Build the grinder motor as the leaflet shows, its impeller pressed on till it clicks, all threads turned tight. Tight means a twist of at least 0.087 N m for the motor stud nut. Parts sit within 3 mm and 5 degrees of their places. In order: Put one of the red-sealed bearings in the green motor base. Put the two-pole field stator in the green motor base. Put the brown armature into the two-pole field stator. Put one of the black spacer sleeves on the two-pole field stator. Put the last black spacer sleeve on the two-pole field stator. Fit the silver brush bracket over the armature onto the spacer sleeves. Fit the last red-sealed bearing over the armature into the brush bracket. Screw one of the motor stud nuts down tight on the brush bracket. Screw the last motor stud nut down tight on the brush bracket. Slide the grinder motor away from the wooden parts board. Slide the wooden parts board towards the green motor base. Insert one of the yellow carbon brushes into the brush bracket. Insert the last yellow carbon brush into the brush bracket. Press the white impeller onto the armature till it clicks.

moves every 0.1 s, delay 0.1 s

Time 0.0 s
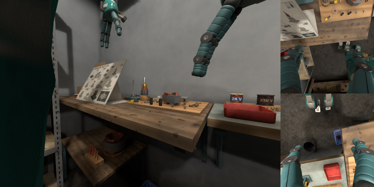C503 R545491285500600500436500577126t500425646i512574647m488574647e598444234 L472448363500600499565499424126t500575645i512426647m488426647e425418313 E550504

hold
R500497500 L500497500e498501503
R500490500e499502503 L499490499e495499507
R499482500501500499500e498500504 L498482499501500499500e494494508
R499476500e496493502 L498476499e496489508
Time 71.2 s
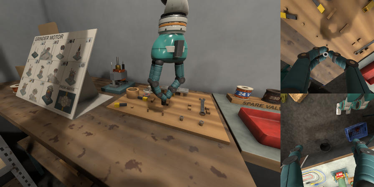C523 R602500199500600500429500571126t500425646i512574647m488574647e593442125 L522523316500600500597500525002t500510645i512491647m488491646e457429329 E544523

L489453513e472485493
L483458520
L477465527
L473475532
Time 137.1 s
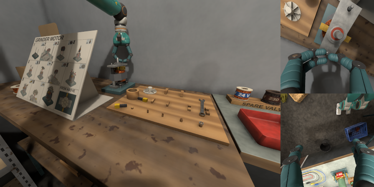C523 R602501199500600500429500571126t500425646i512574647m488574647e593443125 L480514400500600500403500525002t500511630i512490632m488493630e445446335 E544523

L502501499500552500500t500496497i500504497m500501499
L500500500500509500500t500498500i500501500
L498500501500465500500t500501501i500499501m500499501
L498500501500445500500t500503501i500498501m500497501e503494499
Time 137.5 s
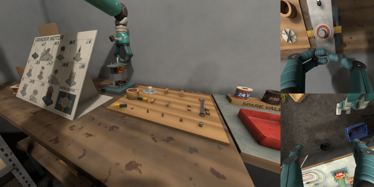C523 R602501199500600500429500571126t500425646i512574647m488574647e593443125 L480514400500600500409500541002t500510630i512489632m488494629e444447335 E544523

L498500500500441500500t500504500i500497500m500496501
L498500500500441500500
L497501499500449500500t500494499i500507499m500504501
L499500500500490500500i500507498m500504500
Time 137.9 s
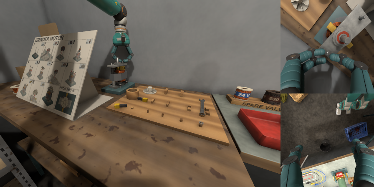C523 R602501199500600500429500571126t500425646i512574647m488574647e593443125 L479515400500600500409500458006t500513630i512488632m488491630e444445334 E544523

L501500501500535500500m500505500
L503500501500556500500t500499499i500503498m500500499
L503501500500559500500t500497497i500505497m500501499
L503501499500559500500t500495496i500506496m500502498
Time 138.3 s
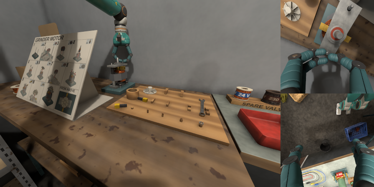C523 R602501199500600500429500571126t500425646i512574647m488574647e593443125 L480514400500600500403500526001t500510630i512490632m488495630e444447335 E544523

L502500499500551500500t500496497i500505497m500502499
L500500500500510500500t500499499i500502499m500500501
L498500501500465500500t500501500i500499500m500498501e502496499
L497500501500444500500t500503501i500498501m500496501
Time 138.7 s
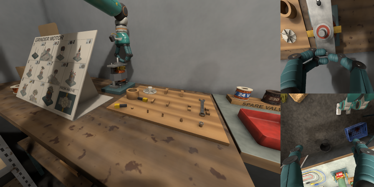C523 R602501199500600500429500571126t500425646i512574647m488574647e593443125 L480515400500600500409500541001t500510630i512489632m488495630e445447335 E544523

L498500500500440500500t500504501i500496500m500495500
L498501499500441500500t500503500i500497500m500494500
L498500500500450500500t500494499i500507498m500503501
L499500500500490500500i500507499m500504501
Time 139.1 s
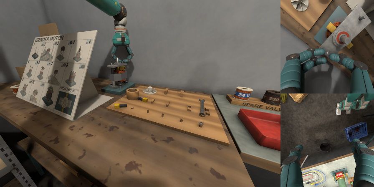C523 R602501199500600500429500571126t500425646i512574647m488574647e593443125 L479515400500600500409500459007t500513630i512487632m488491630e444445335 E544523

L501500500500535500500
L503501500500556500500t500499498i500502498m500500499
L503501500500559500500t500497496i500505496m500500498e502502501
L503501499500559500500t500495496i500506496m500501498
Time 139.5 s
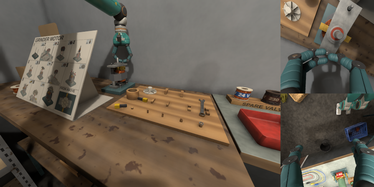C523 R602501199500600500429500571126t500425646i512574647m488574647e593443125 L480515400500600500403500525002t500510630i512489632m488494630e444446335 E544523

L502500499501551500500t500496497i500505497
L500500500500509500500t500498500i500502500m500500501
L499500501500465500500t500501500i500499500m500498501
L498500501500445500500t500503500i500498500m500497501
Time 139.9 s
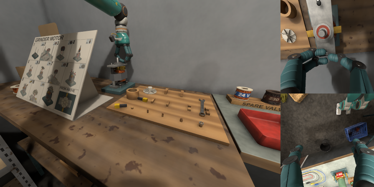C523 R602501199500600500429500571126t500425646i512574647m488574647e593443125 L480515400500600500405500531002t500511630i512489632m488494630e444447335 E544523

L497500500500441500500t500504500i500496500m500496500
L497500500499441500500i500498500m500495500e503494498
L498500499499448500500t500494500i500506499m500503501
L500500500500490500500m500504501
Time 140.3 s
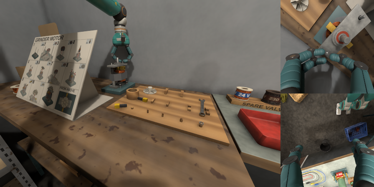C523 R602501199500600500429500571126t500425646i512574647m488574647e593443125 L479515400500600500410500457003t500511630i512489631m488492631e445445335 E544523

L502500501501535500500
L503500501501556500500t500499498i500502498m500500499
L503501500500560500500t500497497i500504497m500500499
L503501500500559500500t500495495i500505496m500502498
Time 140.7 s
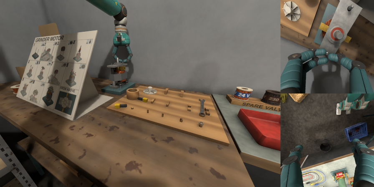C523 R602501199500600500429500571126t500425646i512574647m488574647e593443125 L480515400500600500403500526002t500510630i512489632m488494630e444446335 E544523

L502500499500551500500t500496497i500505498
L500500500500510500500t500499500i500502500m500501500
L499500501500465500500t500501500i500499500m500498501
L498500501500445500500t500503501i500498500m500496501
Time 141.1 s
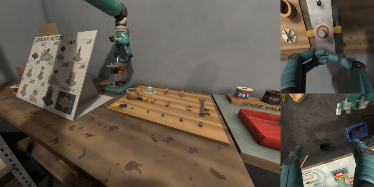C523 R602501199500600500429500571126t500425646i512574647m488574647e593443125 L480515400500600500409500541001t500510630i512489632m488495630e444447335 E544523

L498500500500441500500t500504501i500496500m500495501e502494499
L497500499500440500500t500503500i500498500m500495500
L498500499499449500500t500494499i500506499m500503501
L499501500499491500500
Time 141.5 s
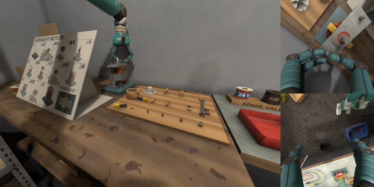C523 R602501199500600500429500571126t500425646i512574647m488574647e593443125 L479515400500600500409500459006t500513630i512488632m488491630e445445335 E544523

L502501501500535500500m500505500
L503500501501555500500t500499498i500502498m500500499
L503501500501560500500t500497497i500504497m500500499
L503501500500560500500t500495496i500505496m500501498
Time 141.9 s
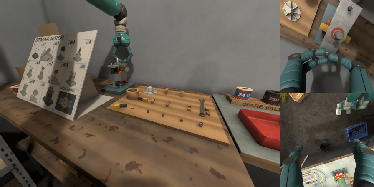C523 R602501199500600500429500571126t500425646i512574647m488574647e593443125 L480515400500600500403500526001t500511630i512490632m488495630e444447335 E544523

L502500499500555500500t500494496i500506497m500503498
L501500499500534500500
L501500500500512500500
Le502497499
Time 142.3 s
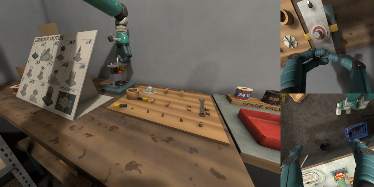C523 R602501199500600500429500571126t500425646i512574647m488574647e593443125 L481515400500600500430500572000t500510630i512489632m488497628e444448335 E544523

L500500500
hold
L500500500500495500500t500496497i500505497
L499500501500475500500t500499499i500502499
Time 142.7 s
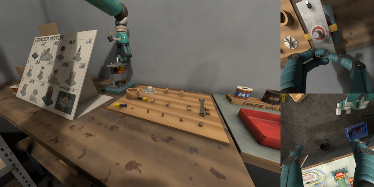C523 R602501199500600500429500571126t500425646i512574647m488574647e593443125 L481515400500600500428500569000t500510630i512489632m488497628e444447335 E544523

L498500501500453500500t500501500i500499500m500499500
L498500501500443500500t500503500i500498500m500497500
L498500500500441500500t500504500i500496500m500496500
L497501500499441500500t500503500i500498500m500496500
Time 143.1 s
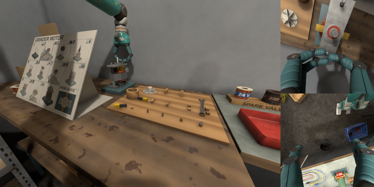C523 R602501199500600500429500571126t500425646i512574647m488574647e593443125 L480515400500600500401500487005t500513630i512487632m488494628e444446335 E544523

L497500499499448500500t500494499i500506499m500501502e501495498
L500500500500491500500i500506499
L502500500501535500500t500494500i500506499
L503501500500555500500t500499499i500502499m500499500
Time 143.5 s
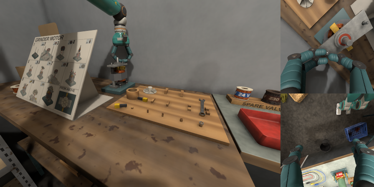C523 R602501199500600500429500571126t500425646i512574647m488574647e593443125 L480514400500600500402500481001t500510631i512489632m488495630e444445335 E544523

L503501500500559500500t500497497i500504497m500500499
L503501500500559500500t500496496i500505496m500501498
L502500499500551500500t500496497i500504497m500502499
L501500500500510500500t500499499i500502499m500501500
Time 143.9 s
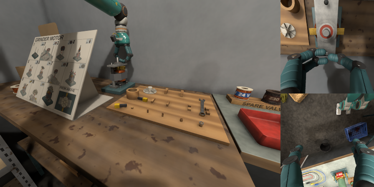C523 R602501199500600500429500571126t500425646i512574647m488574647e593443125 L481515400500600500421500561001t500510630i512489631m488496629e444447335 E544523

L499500501500465500500t500501500i500499500m500498501e503496499
L498500501500444500500t500503501i500498501m500496501
L497500500500441500500t500504501i500496501m500495501
L497501499500441500500i500498500m500495500
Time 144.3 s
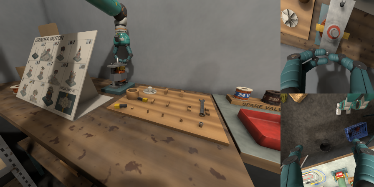C523 R602501199500600500429500571126t500425646i512574647m488574647e593443125 L480515400500600500401500487006t500513630i512487632m488492630e445446335 E544523

L497500499500449500500t500494499i500506499m500503501
L500500500500490500500
L502500501500535500500
L503500501500555500500t500499498i500502498m500500499
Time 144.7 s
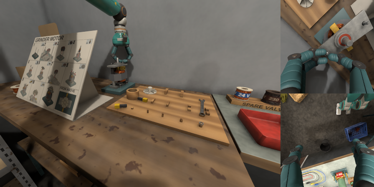C523 R602501199500600500429500571126t500425646i512574647m488574647e593443125 L480515400500600500402500481001t500510631i512489632m488495631e444446335 E544523

L503501500500560500500t500497497i500504497m500500499
L503501500500560500500t500495496i500505496m500501498e502501500
L502500499500551500500t500496498i500504498
L501500500500510500500t500499500i500502500m500501500
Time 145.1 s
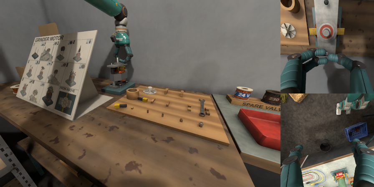C523 R602501199500600500429500571126t500425646i512574647m488574647e593443125 L481515400500600500421500561001t500510630i512489631m488496629e445447335 E544523

L499500501500465500500t500501500i500499500m500498501
L498500501500444500500t500503500i500498500m500497501
L497500500500441500500t500504500i500496500m500495501
L497500499500441500500i500498500
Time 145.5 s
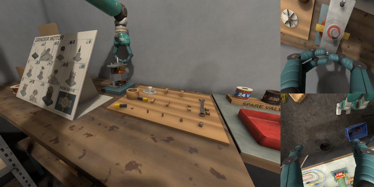C523 R602501199500600500429500571126t500425646i512574647m488574647e593443125 L480515400500600500400500497005t500513630i512488632m488493630e444446335 E544523

L498500499500449500500t500494499i500506499m500503500
L499500500500490500500i500506499m500504500
L501500501500535500500i500506499
L502501501500556500500t500499499i500502499m500500499e503502501
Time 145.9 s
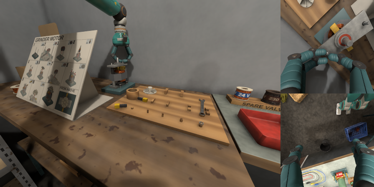C523 R602501199500600500429500571126t500425646i512574647m488574647e593443125 L480515400500600500402500482001t500510631i512489632m488495630e444446335 E544523

L503501500500559500500t500498497i500504497m500500499
L503501500500559500500t500496496i500506496m500502498
L502500499500551500500t500496497i500504497m500502499
L500500500501509500500t500498500i500501500m500501500
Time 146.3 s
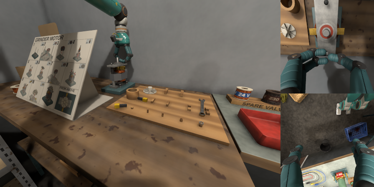C523 R602501199500600500429500571126t500425646i512574647m488574647e593443125 L481515400500600500421500561000t500510630i512489631m488496629e444447335 E544523

L499500501500465500500t500501501i500499501m500498501
L498500501500445500500t500503501i500498501m500496501
L498501500500441500500t500504500i500496500m500495501
L497500500500441500500i500498500m500494501e502494499
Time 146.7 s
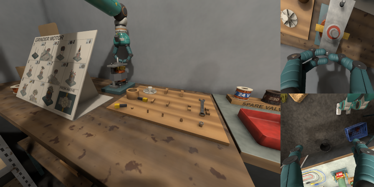C523 R602501199500600500429500571126t500425646i512574647m488574647e593443125 L480515400500600500400500497005t500512630i512488632m488493630e444446335 E544523

L497500499499449500500t500494499i500507499m500503501
L500499500500490500500i500507498
L502501500500535500500i500507499
L503501501500555500500t500499498i500503498m500500499
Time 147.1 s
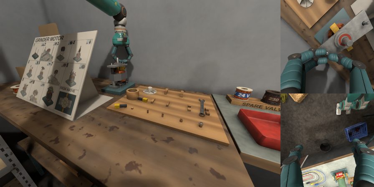C523 R602501199500600500429500571126t500425646i512574647m488574647e593443125 L480515400500600500402500481001t500510631i512489632m488495631e444446335 E544523

L503501500500559500500t500497497i500504497m500500498
L503501499500560500500t500495496i500506496m500501498
L502500499500551500500t500495497i500505497m500502499
L500500500500509500500t500499499i500502499m500500501
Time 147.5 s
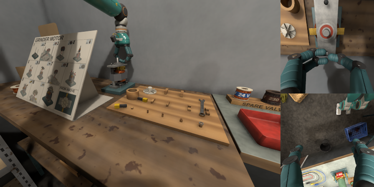C523 R602501199500600500429500571126t500425646i512574647m488574647e593443125 L481515400500600500422500562000t500510630i512489632m488496629e444448335 E544523

L498500501500465500500t500501500i500499500m500498501e501496499
L498500501500445500500t500503500i500498500m500496501
L498500500500441500500t500504500i500496500m500495500
L497500500500441500500t500504500i500497500
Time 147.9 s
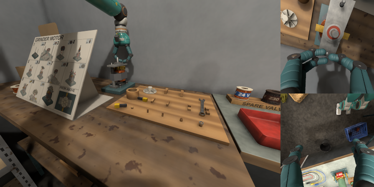C523 R602501199500600500429500571126t500425646i512574647m488574647e593443125 L480515400500600500400500498005t500513630i512488632m488493630e444446335 E544523

L497500499500448500500t500494500i500506499m500503501
L500500500500491500500t500494500i500506499m500504501
L502500501500535500500t500494499i500506499
L502501501500555500500t500499499i500502499m500500499
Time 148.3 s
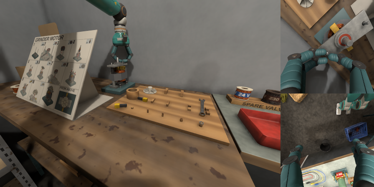C523 R602501199500600500429500571126t500425646i512574647m488574647e593443125 L480514400500600500400500493001t500510631i512489632m488495631e444446335 E544523

L503501500500559500500t500497497i500503497m500501498e502501500
L503501500500559500500t500495496i500505497m500502498
L502500499501551500500t500496497i500504498
L501500500501510500500t500499499i500502499m500500501
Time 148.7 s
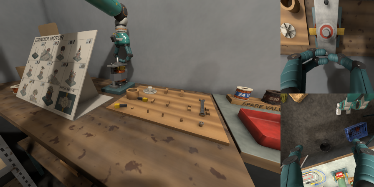C523 R602501199500600500429500571126t500425646i512574647m488574647e593443125 L481515400500600500421500561000t500510630i512489631m488497629e444447335 E544523

L499500501500465500500t500501500i500499500m500498501
L498500501499445500500t500503500i500498500m500496501
L497501500499441500500t500504500i500496500m500495500
L497501499500441500500i500498500m500496500
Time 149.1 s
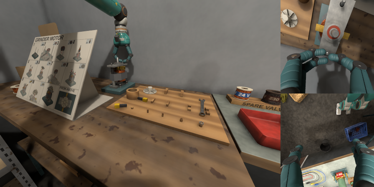C523 R602501199500600500429500571126t500425646i512574647m488574647e593443125 L480515400500600500400500498005t500512630i512488631m488493630e444446335 E544523

L498500499500448500500t500494500i500506499m500503501
L500499500500490500500t500494500i500506499m500504501e502497499
L501500501500535500500t500494499i500506499
L503500501500555500500t500499499i500502499m500500499
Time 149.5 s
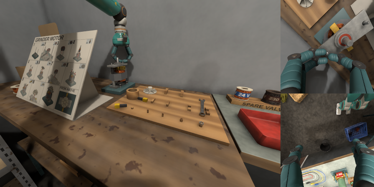C523 R602501199500600500429500571126t500425646i512574647m488574647e593443125 L480515400500600500402500482001t500510631i512489632m488495631e444446335 E544523

L503501500500559500500t500497497i500503498m500501499
L503501499500560500500t500495496i500505497m500502498
L502500499501555500500t500494496i500505497
L501500499501534500500i500506497m500503498
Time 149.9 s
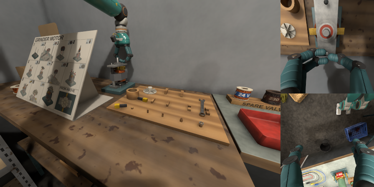C523 R602501199500600500429500571126t500425646i512574647m488574647e593443125 L481515400500600500423500564000t500510630i512489631m488497629e444448335 E544523

L500500500500511500500m500502499
L500500500
L500500500500500500500
L500500500500496500500t500496497i500505497
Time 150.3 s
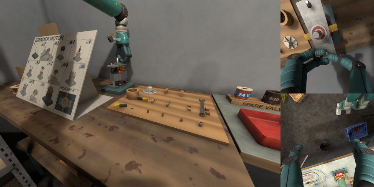C523 R602501199500600500429500571126t500425646i512574647m488574647e593443125 L481515400500600500430500571000t500510630i512489631m488498628e444448335 E544523

L499500501500475500500t500499499i500502499
L498500501500453500500t500501500i500499500m500499500e503495499
L498500501500443500500t500503500i500498500m500497500
L498500500500441500500t500504500i500496500m500496500
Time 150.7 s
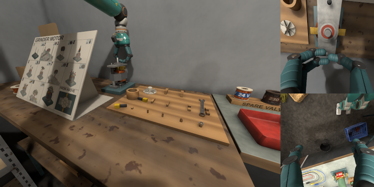C523 R602501199500600500429500571126t500425646i512574647m488574647e593443125 L480515400500600500400500509002t500512630i512488631m488497628e444446335 E544523

L497501499499440500500i500498500m500494501
L498500499499449500500t500494499i500506499m500500502
L499500500500490500500i500506499
L502500501501535500500i500506499
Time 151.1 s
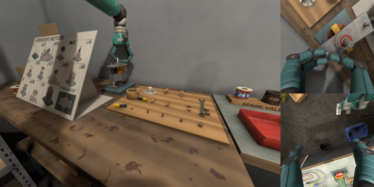C523 R602501199500600500429500571126t500425646i512574647m488574647e593443125 L479515400500600500404500471001t500510630i512489632m488495630e444446335 E544523

L503500501500555500500t500499499i500502499m500499500
L503501500500559500500t500498497i500504497m500500499
L503501500500560500500t500496496i500505496m500501498e501501500
L502500499500552500500i500504498m500502499
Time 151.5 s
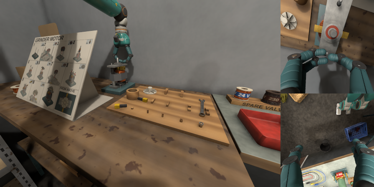C523 R602501199500600500429500571126t500425646i512574647m488574647e593443125 L481515400500600500417500555001t500510629i512489631m488496629e444447335 E544523

L501500500500509500500t500499500i500502500m500501500
L499500501500465500500t500501501i500499501m500498501
L498500501500445500500t500503501i500498500m500496501
L497500500500441500500t500504500i500496500m500495501
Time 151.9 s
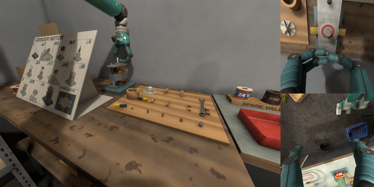C523 R602501199500600500429500571126t500425646i512574647m488574647e593443125 L480515400500600500402500520002t500511630i512489632m488495630e445447335 E544523

L497500499500440500500t500503500i500498500
L497500499500449500500t500494499i500506499m500503501
L500500500500491500500i500506499
L502500501500535500500i500506499e503500500
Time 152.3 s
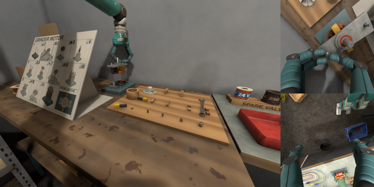C523 R602501199500600500429500571126t500425646i512574647m488574647e593443125 L479515400500600500407500463001t500510630i512489631m488494631e444446335 E544523

L503501501500555500500t500499499i500502499m500500499
L503501500500559500500t500497497i500504497m500501498
L503501500500560500500t500495496i500505497m500502498
L502501499500551500500t500496497i500504498
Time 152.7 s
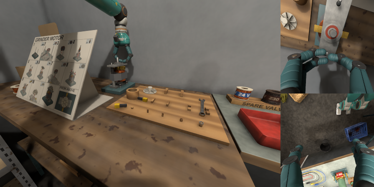C523 R602501199500600500429500571126t500425646i512574647m488574647e593443125 L481515400500600500412500547000t500510630i512489631m488496629e444447335 E544523

L501500500500509500500t500499499i500502499m500500501
L499500501500465500500t500501500i500499500m500498501
L498500501500445500500t500503500i500498500m500496501
L497500500500441500500t500504501i500496501m500495501e501494498
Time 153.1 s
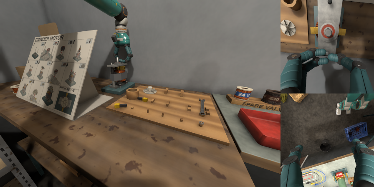C523 R602501199500600500429500571126t500425646i512574647m488574647e593443125 L480515400500600500402500520002t500511630i512489631m488495630e444447335 E544523

L497500499500440500500i500498500m500496500
L498500499500449500500t500494499i500506499m500502500
L500502500500490500500t500493499i500506499
L502500501500535500500i500506499
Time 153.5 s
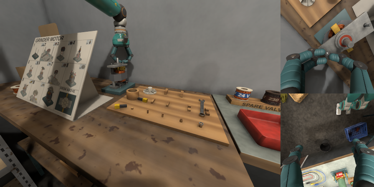C523 R602501199500600500429500571126t500425646i512574647m488574647e593443125 L480515400500600500404500471001t500510631i512489632m488495630e444446335 E544523

L503500501500556500500t500499499i500502499m500499500
L503501500500559500500t500497497i500504497m500500499
L503501500500559500500t500495495i500505496m500502498
L502500499500551500500t500496497i500504498m500502499
